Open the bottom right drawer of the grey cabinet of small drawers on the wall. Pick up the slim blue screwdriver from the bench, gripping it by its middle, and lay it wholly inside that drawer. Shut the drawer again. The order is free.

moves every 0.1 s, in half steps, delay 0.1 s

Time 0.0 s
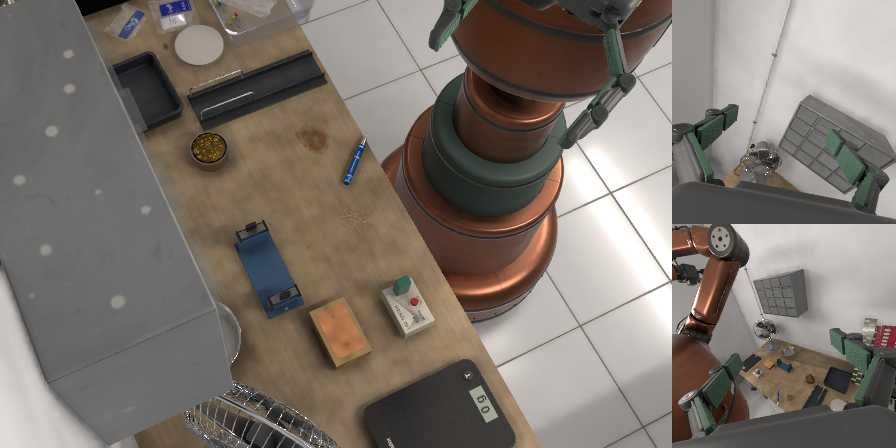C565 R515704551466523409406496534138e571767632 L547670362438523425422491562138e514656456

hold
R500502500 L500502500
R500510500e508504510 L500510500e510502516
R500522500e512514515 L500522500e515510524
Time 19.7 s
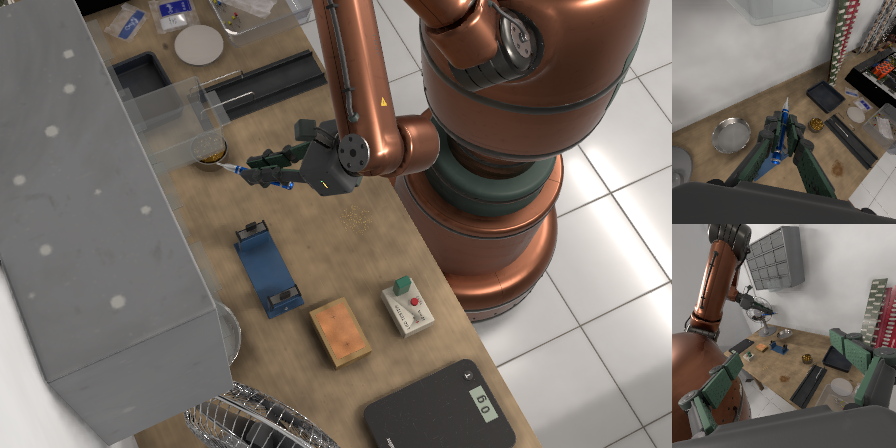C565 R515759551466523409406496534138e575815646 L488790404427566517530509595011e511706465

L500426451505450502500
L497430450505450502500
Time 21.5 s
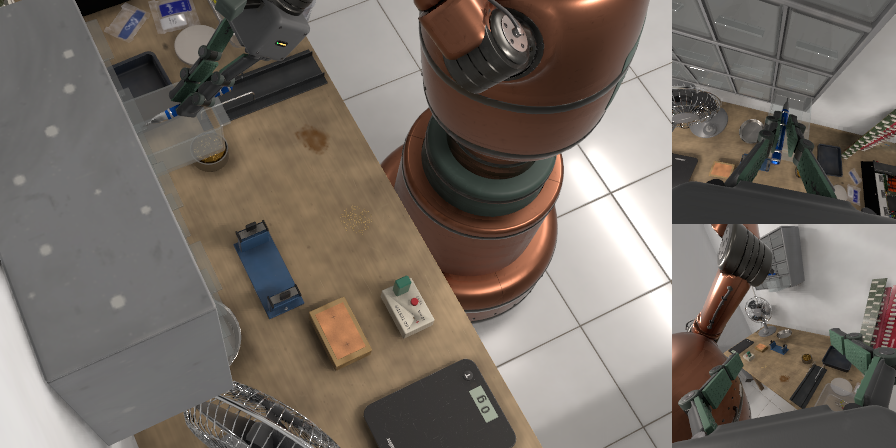C565 R515759551466523409406496534138e575815646 L467737402439573469456501590011e511725500

hold
hold
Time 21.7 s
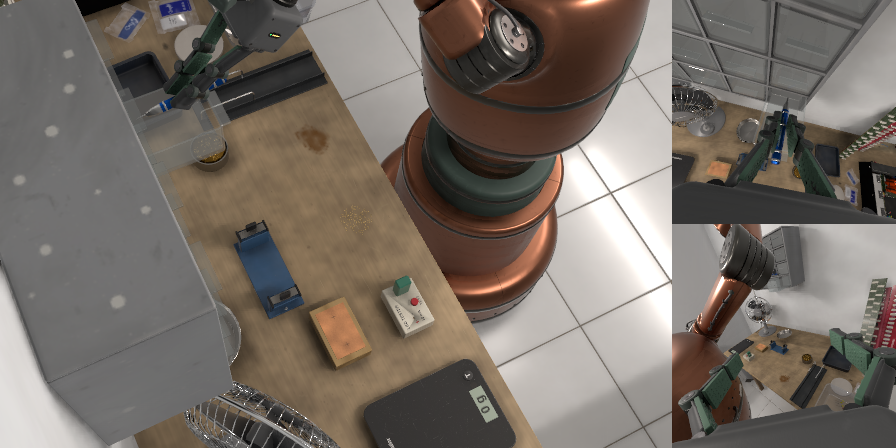C565 R515759551466523409406496534138e575815646 L466737404439573469455500589011e511727502

hold
hold
L495516498501500497500
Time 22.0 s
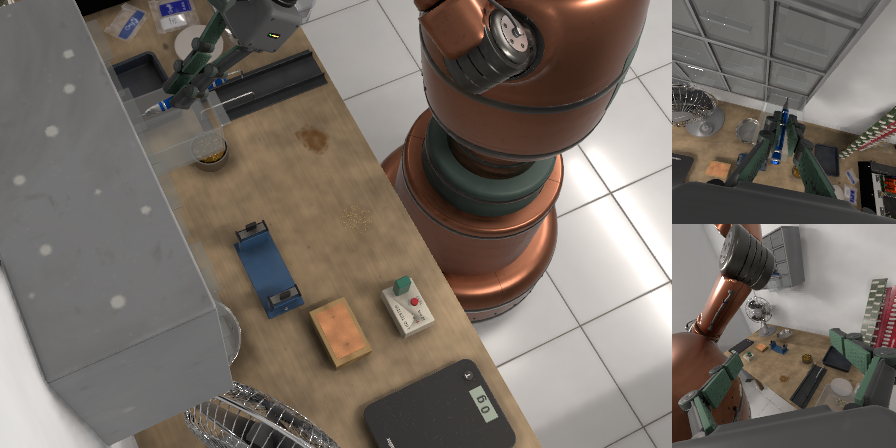C565 R515759551466523409406496534138e575815646 L466737404439573470455500590011e511727502

L487532494
L474540486
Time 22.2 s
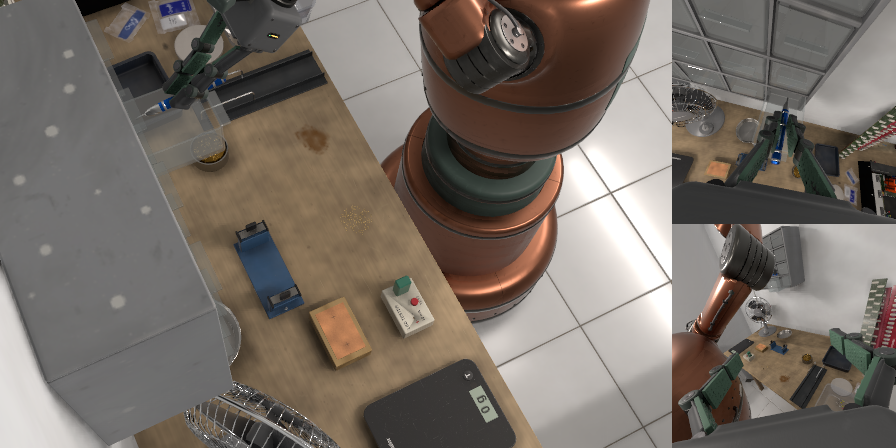C565 R516759551466523409406496534138e575815646 L465738404439573470456500590011e511727502

L466536480501500497500
L460526478
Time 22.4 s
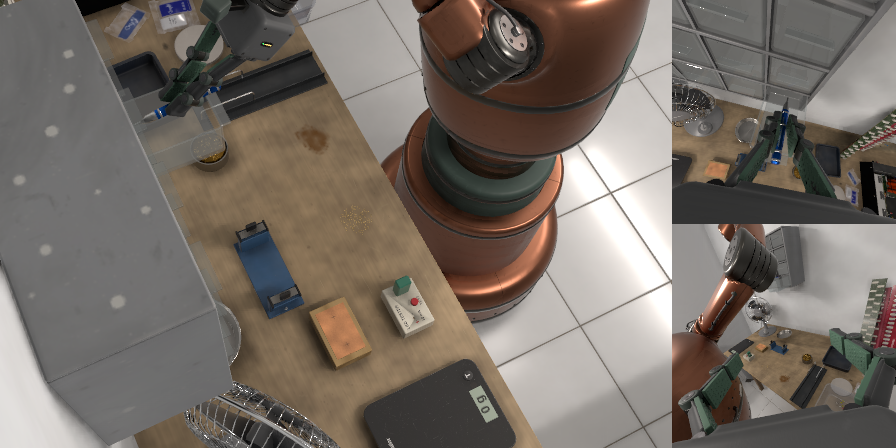C565 R515759551466523409406496534138e575815646 L462742403440574470455500590011e508729501

L459522478500500500500e484506484
L469528483498500505500e489514498
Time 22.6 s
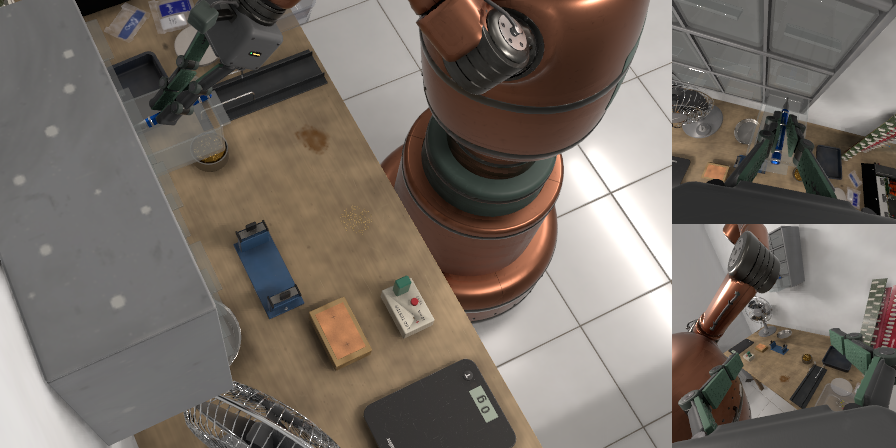C565 R515759551466523409406496534138e575815646 L460744401440574470455500590011e507730500

L480538490495500510500
L492546496493500515500
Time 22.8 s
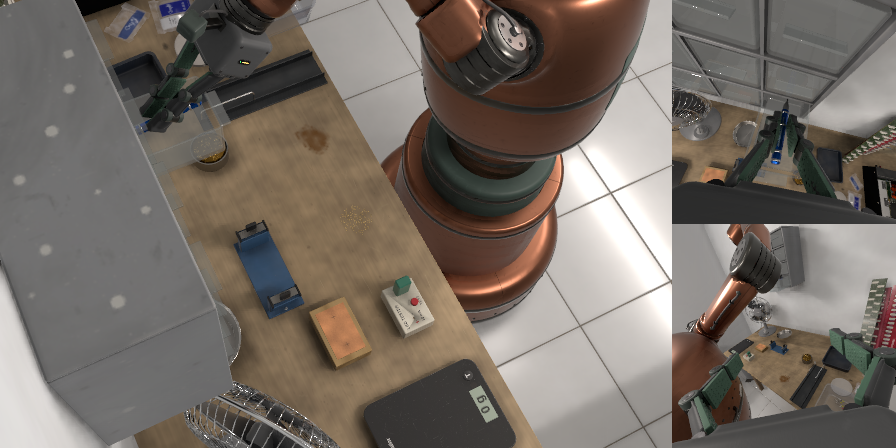C565 R515759551466523409406496534138e575815646 L457746400439574470456500590011e506730499

L500552500491500516500
L503554501493500515500
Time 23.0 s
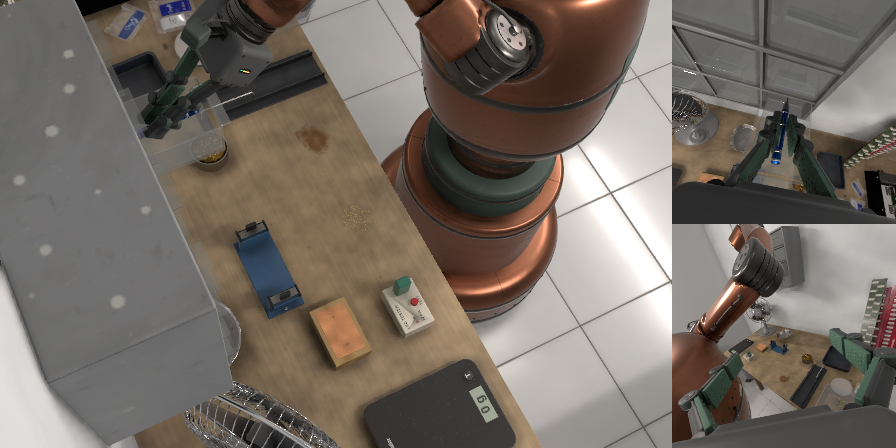C565 R515759551466523409406496534138e575815646 L457750400436570469456500590011e506733501

L504550501492500513500
L504536499
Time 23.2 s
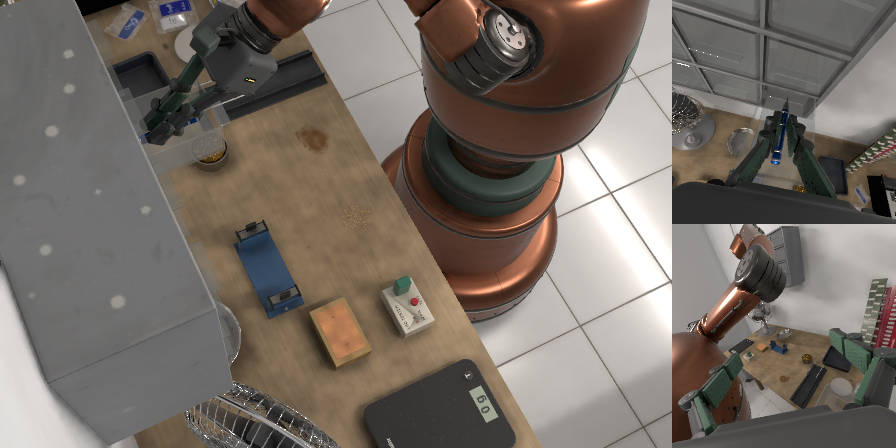C565 R515759551466523409406496534138e575815646 L457754400433567467456500590011e506736504

L502520499498500505500
hold
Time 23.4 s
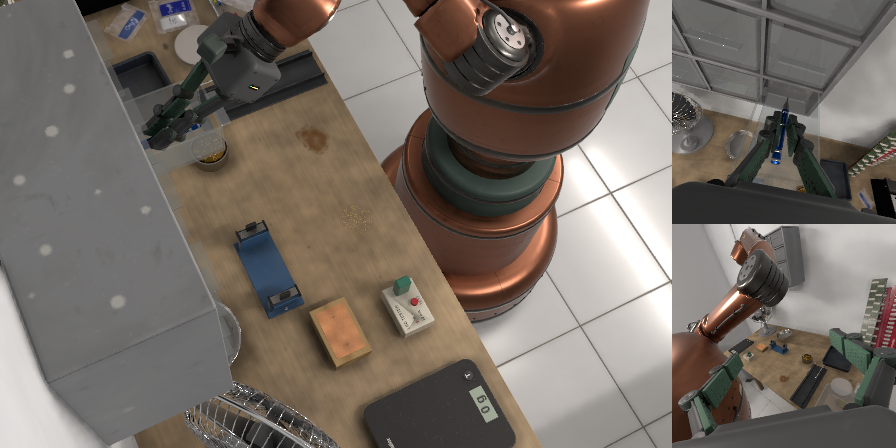C565 R515759551466523409406496534138e575815646 L457757400431564466456500590011e506739505

hold
hold
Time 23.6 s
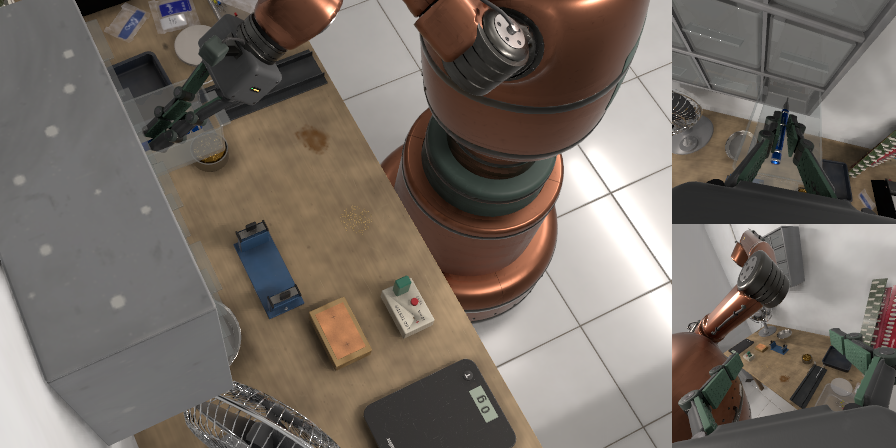C565 R515759551466523409406496534138e575815646 L457758400431564466456500590011e505740506

hold
L502498499500500500512
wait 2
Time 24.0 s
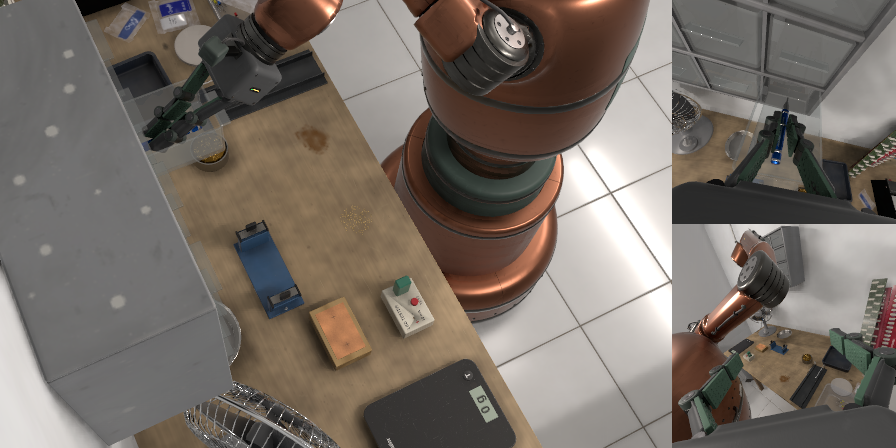C565 R515759551466523409406496534138e575815646 L457758400431564466456500590011e505740506

hold
hold
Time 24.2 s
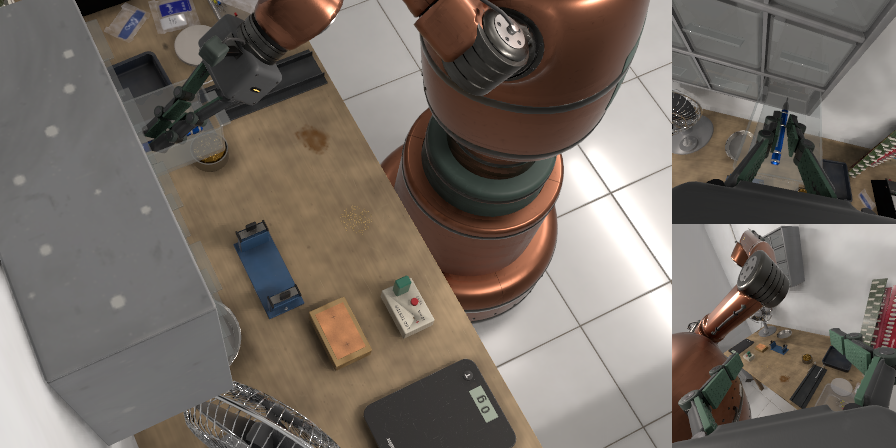C565 R515759551466523409406496534138e575815646 L457758400431564466456500590015e505740506

L500500500
hold
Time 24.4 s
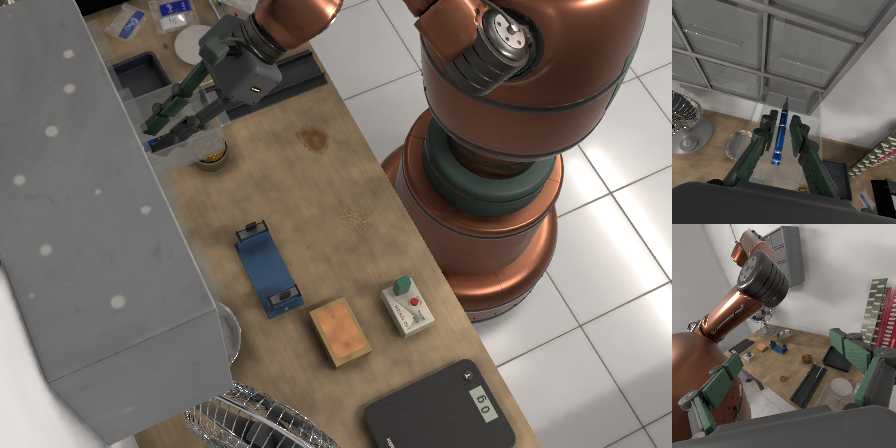C565 R515759551466523409406496534138e575815646 L457758400431564466456500590024e505740506

hold
L508488504
L523466511499500503500
L543438521
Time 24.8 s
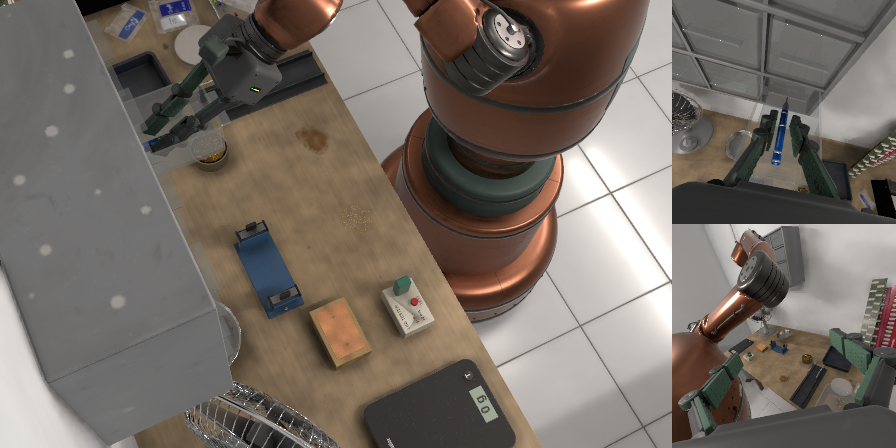C565 R515759551466523409406496534138e575815646 L457757400431564466456500590024e506740506

L564416531498500505500e548458523
L579412538498500507500e558458533
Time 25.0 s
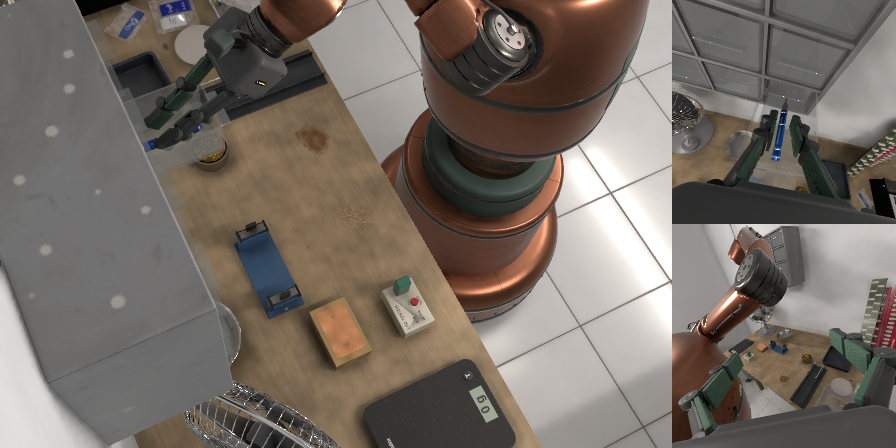C565 R515759551466523409406496534138e575815646 L460754401431563466456500590024e507738507

L592428544496500508500e565468541
L597454547495500510500e565484547
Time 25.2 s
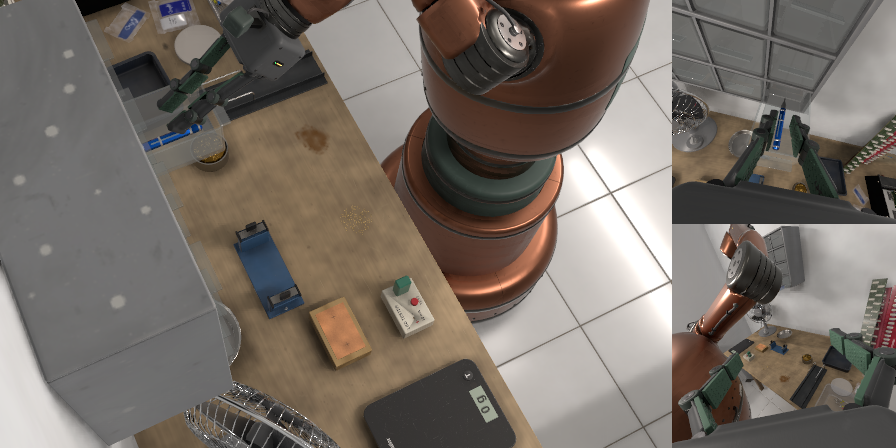C565 R515759551466523409406496534138e575815646 L465746404429562465456500590024e512734509

L597482547495500510500e563500554
L586508540495500510500
